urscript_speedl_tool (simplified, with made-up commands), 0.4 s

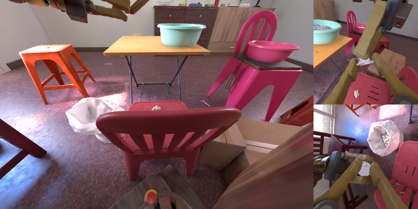R -75 -27 386, -72 69 12, 69 73 -4, 17. L -90 -11 375, 92 21 34, 39 -39 -83, 29. Camera 663, 1 65 76, 100 -1 0

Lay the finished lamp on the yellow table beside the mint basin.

right: speedl(in_tool([0.000, 0.000, 0.000, 0.00, 0.00, 0.00]), a=5)
right: rq_move(255)
left: speedl(in_tool([-0.001, 0.000, 0.002, 0.00, 0.00, 0.00]), a=5)
left: rq_move(122)
